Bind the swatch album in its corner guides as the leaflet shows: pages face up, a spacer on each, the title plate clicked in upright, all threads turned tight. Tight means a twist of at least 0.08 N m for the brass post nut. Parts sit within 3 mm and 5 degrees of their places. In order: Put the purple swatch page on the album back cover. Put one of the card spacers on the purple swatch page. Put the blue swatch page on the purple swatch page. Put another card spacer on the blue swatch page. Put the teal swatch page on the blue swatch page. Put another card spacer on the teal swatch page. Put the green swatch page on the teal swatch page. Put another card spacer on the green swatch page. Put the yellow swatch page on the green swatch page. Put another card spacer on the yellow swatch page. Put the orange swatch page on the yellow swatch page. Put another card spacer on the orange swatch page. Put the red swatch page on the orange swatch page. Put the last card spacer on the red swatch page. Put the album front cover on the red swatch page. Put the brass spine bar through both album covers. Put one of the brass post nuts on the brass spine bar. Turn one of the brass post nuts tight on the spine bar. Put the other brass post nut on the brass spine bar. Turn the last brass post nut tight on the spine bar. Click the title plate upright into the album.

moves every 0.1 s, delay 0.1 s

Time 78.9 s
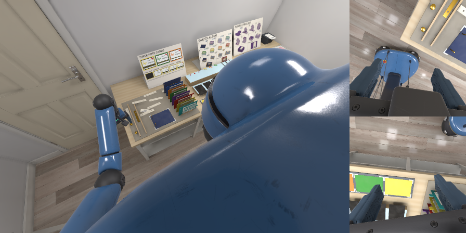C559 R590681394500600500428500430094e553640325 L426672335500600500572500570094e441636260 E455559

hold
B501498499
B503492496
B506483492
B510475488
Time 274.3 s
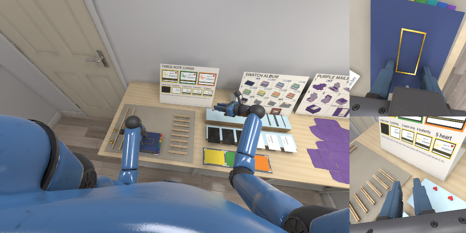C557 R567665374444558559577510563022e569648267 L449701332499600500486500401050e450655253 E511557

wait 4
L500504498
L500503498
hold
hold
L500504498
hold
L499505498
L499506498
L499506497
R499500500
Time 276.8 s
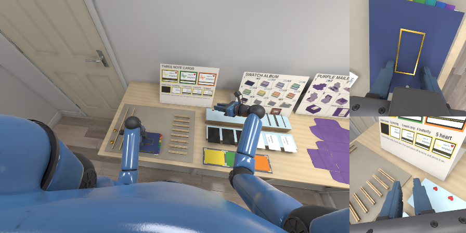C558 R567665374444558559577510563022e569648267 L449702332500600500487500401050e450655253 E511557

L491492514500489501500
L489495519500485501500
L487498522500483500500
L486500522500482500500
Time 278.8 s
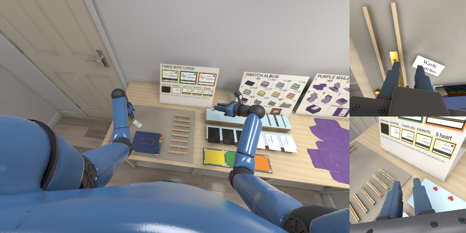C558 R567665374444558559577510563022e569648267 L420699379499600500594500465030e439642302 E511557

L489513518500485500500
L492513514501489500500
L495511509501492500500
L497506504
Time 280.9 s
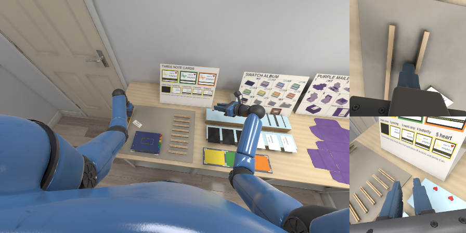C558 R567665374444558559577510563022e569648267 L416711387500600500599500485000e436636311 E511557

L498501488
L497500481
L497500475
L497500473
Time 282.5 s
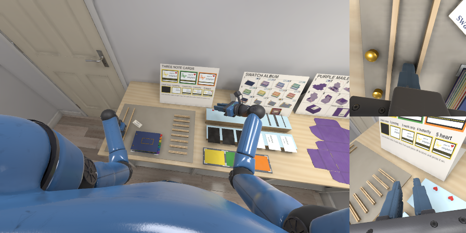C558 R567665374444558559577510563022e569648267 L410710348500600500599500484000e442653276 E511557

L499488495500500500528
L498489488
L497493479
L496497472
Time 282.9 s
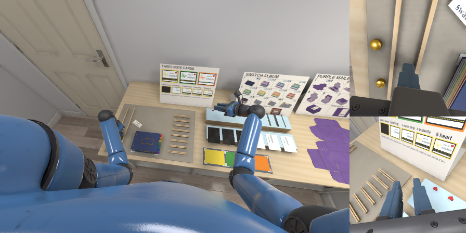C558 R567665374444558559577510563022e569648267 L409706344500600500599500485000e443654272 E511557

L495499468
L495500467
L495500467
L496500468
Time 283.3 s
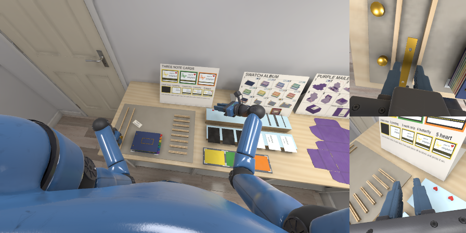C558 R567665374444558559577510563022e569648267 L407706328500600500599500484028e448655260 E511557

L496500469
L496500475
L497500482
L498500491
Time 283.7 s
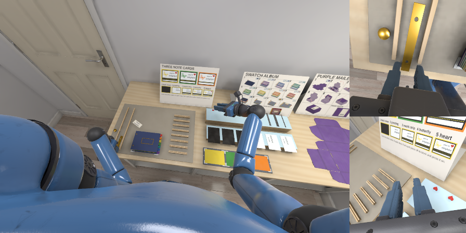C558 R567665374444558559577510563022e569648267 L405705317500600500599500484028e453655253 E511557

L499500497
hold
hold
hold
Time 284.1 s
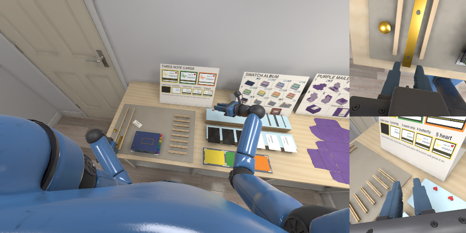C558 R567665374444558559577510563022e569648267 L405706316500600500599500484028e453655253 E511557

L500502500
L499504500500501500500
L499507500
L499509500500501499500
L499509500
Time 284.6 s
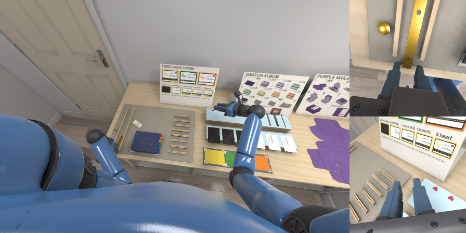C558 R567665374444558559577510563022e569648267 L404707316500600500599500484028e453655253 E511557

L499508500
L500505500
hold
L500501499
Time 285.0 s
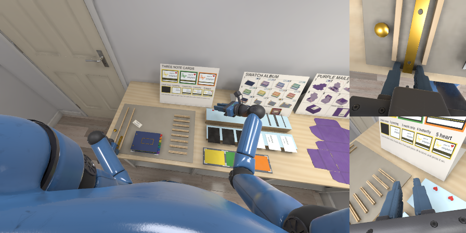C558 R567665374444558559577510563022e569648267 L404711316501600500599499483028e453655253 E511557

L500501499500500500472
hold
hold
hold
hold
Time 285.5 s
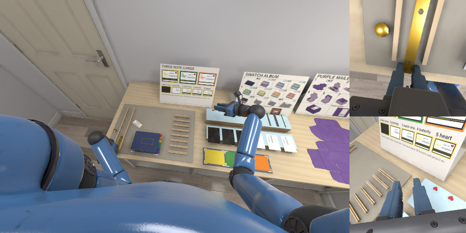C558 R567665374444558559577510563022e569648267 L404711316500600500599500483017e453655253 E511557

hold
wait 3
L501497500
L501493500
L500483500
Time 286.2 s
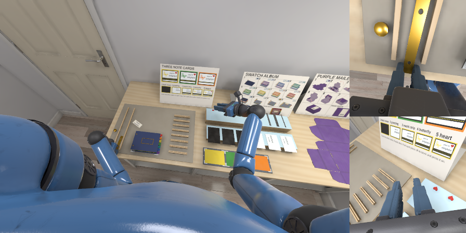C558 R567665374444558559577510563022e569648267 L404710316501600500599499483017e453655253 E511557

L501475500
L508473501
L517475503500499501500
L531483505
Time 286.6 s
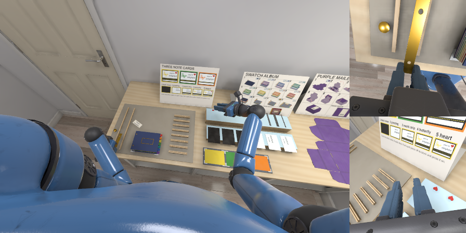C558 R567665374444558559577510563022e569648267 L408698317499600500599501484017e453655252 E511557

L543493506500499500500
L547498507500498499500
L546500507
L535502506500499499500
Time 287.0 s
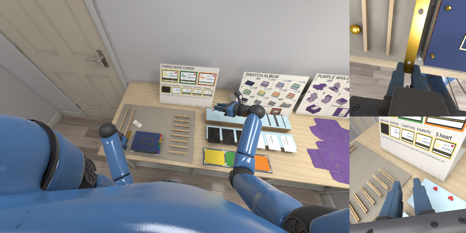C558 R567665374444558559577510563022e569648267 L428696320499600500599501486017e454655246 E511557

L522504504
L511503502
hold
L501500500
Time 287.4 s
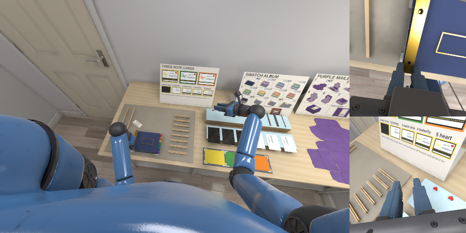C558 R567665374444558559577510563022e569648267 L434698320500600499599500486017e453654245 E511557

hold
L500500500
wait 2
L500500500
L500501500
L499503500
L499504500501499500500
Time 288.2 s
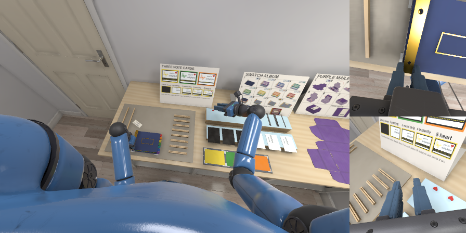C558 R567665374444558559577510563022e569648267 L434698320500600500599500486017e453654245 E511557

L500505500
L500505499
L500505499
L500505500
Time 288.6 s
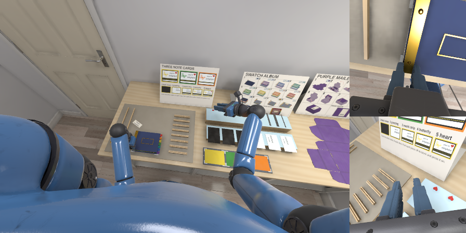C558 R567665374444558559577510563022e569648267 L434700321500600500599500487017e453654244 E511557

hold
L500500500500500500510
L500500500500500500506
hold
hold
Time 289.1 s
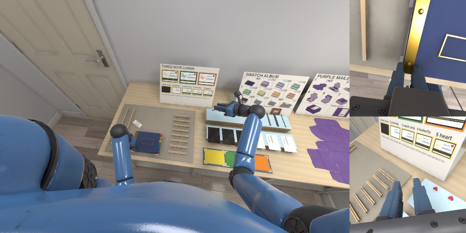C558 R567665374444558559577510563022e569648267 L434702321500600500599500487017e453654244 E511557

hold
hold
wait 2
L499496500
L497492502500498500507
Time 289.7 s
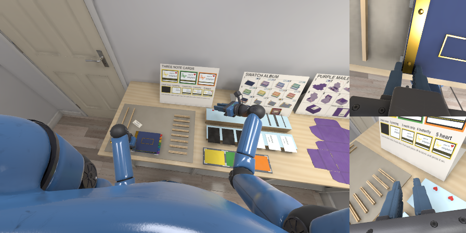C558 R567665374444558559577510563022e569648267 L434702320500600500599500487023e453654244 E511557

L491491508500493500500
L485493513500489500500
L480496518500485500500
L478499520500482500500
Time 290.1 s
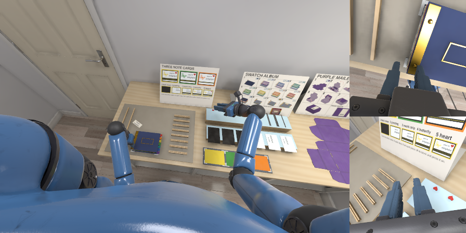C558 R567665374444558559577510563022e569648267 L429698325500600500600500500030e452655251 E511557

L477500521500482500500
L476500521500482500500
L476499521500482500500
L477499521500482500500
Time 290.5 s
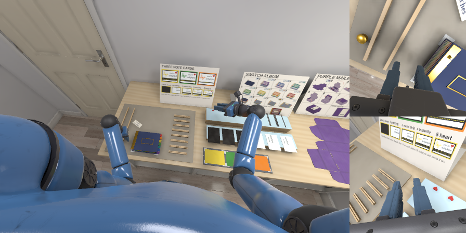C558 R567665374444558559577510563022e569648267 L419698334500600500596500528030e447655263 E511557

L477500521500482501500
L476500521500482501500
L476500521500481500500
L477500521500482500500
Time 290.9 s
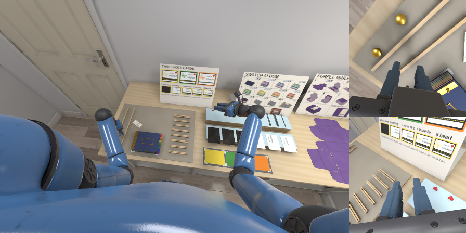C558 R567665374444558559577510563022e569648267 L409698343500600500586500550030e443654272 E511557

L478502520501483500500
L479506519501484500500
L482511516500487500500
L486513513500490501500
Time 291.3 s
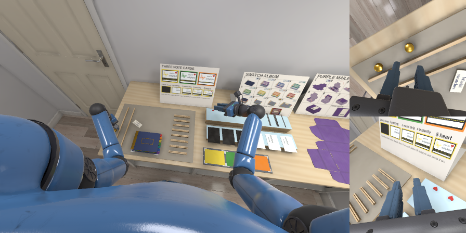C558 R567665374444558559577510563022e569648267 L400700352501600500570499572030e437651282 E511557

L491510508501494501500
L496506504501497500500
hold
hold
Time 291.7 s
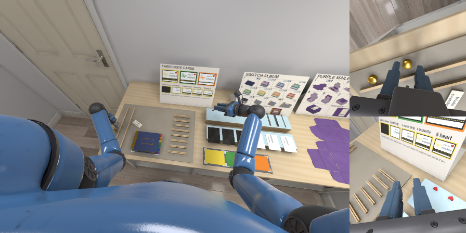C558 R567665374444558559577510563022e569648267 L395705356500600500562500579030e434649286 E511557

hold
hold
L500502499
L499504499
L499507499
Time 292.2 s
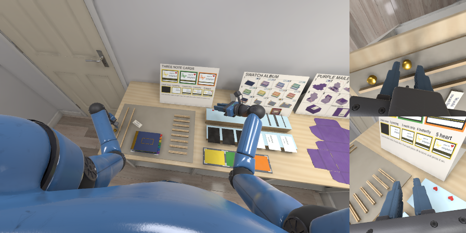C558 R567665374444558559577510563022e569648267 L395705356500600500561499579030e434649286 E511557

L500509499499500500500
L500509499
L500507500
L500505500
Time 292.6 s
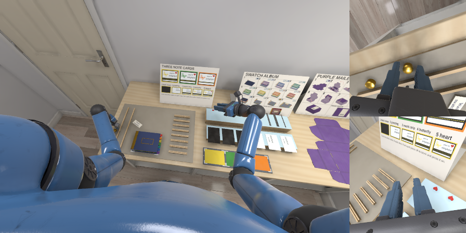C558 R567665374444558559577510563022e569648267 L395709356500600500561500579030e434649286 E511557

L500502500
hold
L500500499500500500470
hold
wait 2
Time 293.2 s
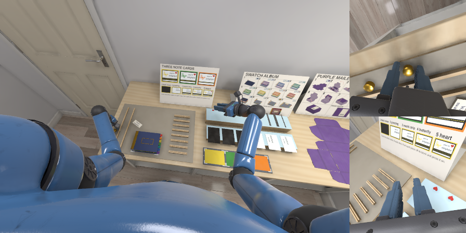C558 R567665374444558559577510563022e569648267 L395710356500600500561500579030e434649286 E511557

hold
hold
hold
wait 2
L500496500
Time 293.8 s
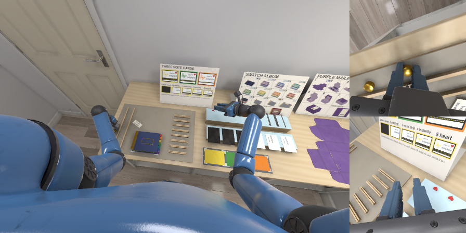C558 R567665374444558559577510563022e569648267 L395710356500600500561500579019e434649286 E511557

L502491500
L506483499501499501500
L511476497500497501500
L518473495500494500500
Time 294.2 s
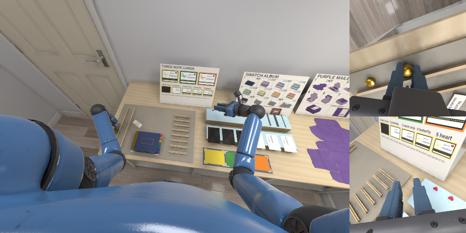C558 R567665374444558559577510563022e569648267 L396706355500600500561500579019e435649285 E511557

L524475493500491499500
L529483492500488500500
L533491491500485500500
L535497491500483499500
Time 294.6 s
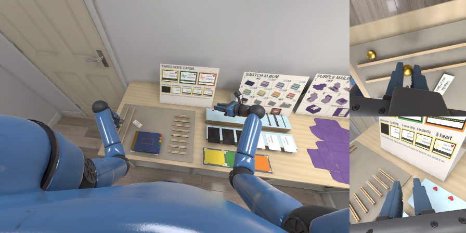C558 R567665374444558559577510563022e569648267 L408696352499600501547500588019e441652279 E511557

L536499491500482499500
L536500491500482500500
L536500490500482500500
L535501490500482499500
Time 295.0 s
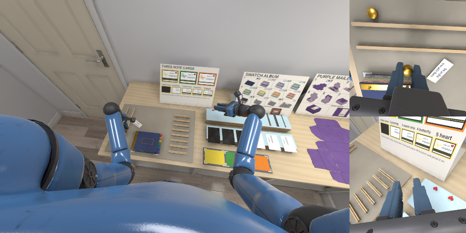C558 R567665374444558559577510563022e569648267 L424695348499600500521500598019e446654271 E511557

L532501491500484499500
L523503494500488500500
L514506496500493500500
L506505499500497499500
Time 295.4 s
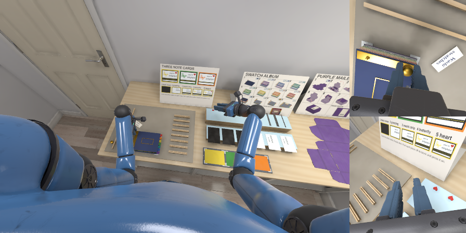C558 R567665374444558559577510563022e569648267 L436696345499600500501500600019e448655267 E511557

L501503500
hold
L500500500500500500500
hold
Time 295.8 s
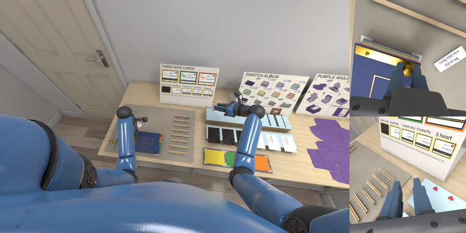C558 R567665374444558559577510563022e569648267 L437698344500600500498500600019e449655267 E511557

hold
L500501500
hold
L500502499
L500503499
L500504500
